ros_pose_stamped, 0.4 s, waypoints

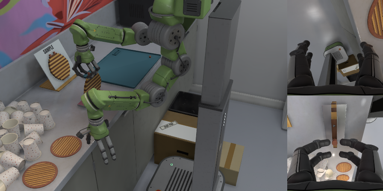R 500 197 169, 0 -1 -100, -100 0 0, 21, tips 18 -18 131, 18 19 130, -18 17 130, -18 -18 130. L 251 518 43, 0 0 -100, 87 -50 0, 126, tips 18 74 147, 18 -74 147, -18 -74 147, -18 74 147. Base. Camera -308 1288 940, 34 -75 -56, -92 -40 -3
right_pose: {position: {x: 0.5002, y: 0.1970, z: 0.1686}, orientation: {x: 0.707, y: -0.708, z: 0.002, w: 0.002}}
right_gripper: {position: 0.0207}
right_thumb: {thumb_x: 0.0180, thumb_y: -0.0179, thumb_z: 0.1306}
right_index: {index_x: 0.0184, index_y: 0.0188, index_z: 0.1304}
right_middle: {middle_x: -0.0184, middle_y: 0.0174, middle_z: 0.1304}
right_ring: {ring_x: -0.0184, ring_y: -0.0177, ring_z: 0.1303}
left_pose: {position: {x: 0.2512, y: 0.5177, z: 0.0426}, orientation: {x: 0.865, y: 0.501, z: -0.001, w: 0.001}}
left_gripper: {position: 0.1261}
left_thumb: {thumb_x: 0.0184, thumb_y: 0.0740, thumb_z: 0.1466}
left_index: {index_x: 0.0184, index_y: -0.0741, index_z: 0.1465}
left_middle: {middle_x: -0.0184, middle_y: -0.0741, middle_z: 0.1465}
left_ring: {ring_x: -0.0184, ring_y: 0.0741, ring_z: 0.1465}
base: {forward: 0.0000, left: 0.0000, turn_left: 0.000}

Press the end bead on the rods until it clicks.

right_pose: {position: {x: 0.5010, y: 0.1979, z: 0.1817}, orientation: {x: 0.707, y: -0.707, z: -0.002, w: -0.002}}
right_gripper: {position: 0.0149}
right_thumb: {thumb_x: 0.0180, thumb_y: -0.0136, thumb_z: 0.1306}
right_index: {index_x: 0.0184, index_y: 0.0149, index_z: 0.1304}
right_middle: {middle_x: -0.0184, middle_y: 0.0136, middle_z: 0.1304}
right_ring: {ring_x: -0.0184, ring_y: -0.0142, ring_z: 0.1303}
left_pose: {position: {x: 0.2513, y: 0.5178, z: 0.0425}, orientation: {x: 0.865, y: 0.501, z: 0.000, w: 0.001}}
base: {forward: 0.0002, left: 0.0000, turn_left: 0.000}
